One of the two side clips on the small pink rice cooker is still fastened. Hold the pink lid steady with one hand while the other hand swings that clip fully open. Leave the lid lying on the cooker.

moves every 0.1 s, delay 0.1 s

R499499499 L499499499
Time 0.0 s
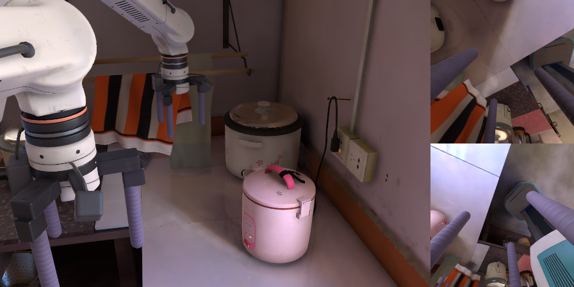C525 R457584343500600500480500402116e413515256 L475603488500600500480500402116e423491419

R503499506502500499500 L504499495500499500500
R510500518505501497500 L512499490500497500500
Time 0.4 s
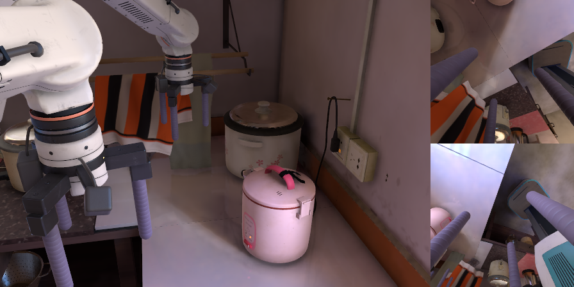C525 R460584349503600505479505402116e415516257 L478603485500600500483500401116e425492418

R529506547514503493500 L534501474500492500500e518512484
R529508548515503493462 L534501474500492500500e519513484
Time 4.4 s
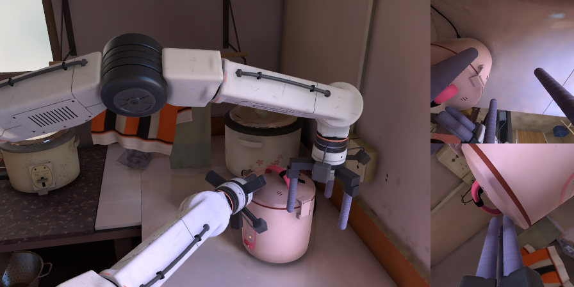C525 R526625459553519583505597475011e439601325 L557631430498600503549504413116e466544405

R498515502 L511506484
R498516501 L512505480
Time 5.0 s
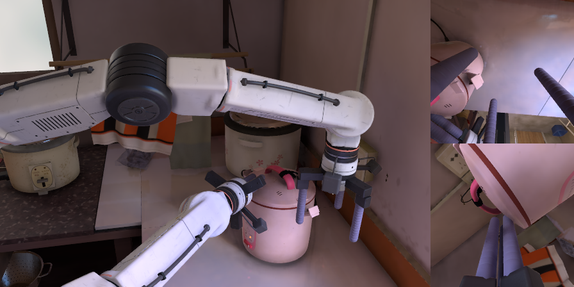C525 R526626459552519583505597475011e439601325 L561633423499600501548501412116e467547404

L503508494e502511497
L503510495
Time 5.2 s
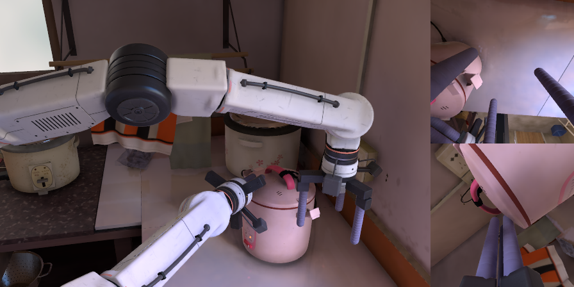C525 R526626459553519583505597475011e439601325 L561635422500600500548500412116e467547404

L503510495
R500515497 L501511497
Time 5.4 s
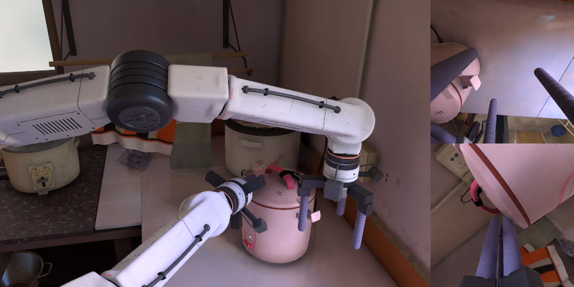C525 R526626459552519583505597475011e439601325 L562637421500600500548500412116e468550403

L500511499
L500507499
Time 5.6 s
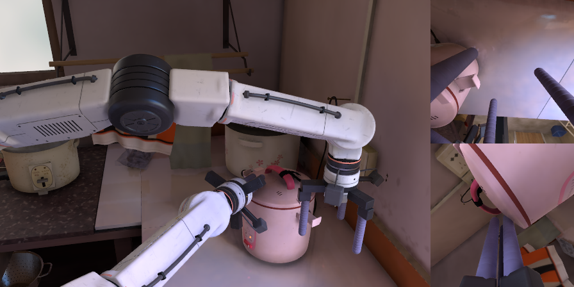C525 R526626459552519583505597475011e439601325 L562639420500600500548500412116e468551403

L500504500
hold
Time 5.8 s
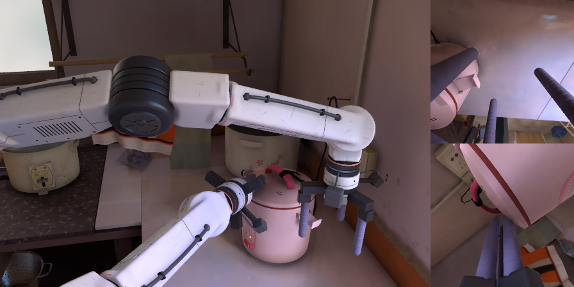C525 R526626459553519583505597475011e439601325 L562640420500600500548500412116e468552403

hold
R500509497 L500497500
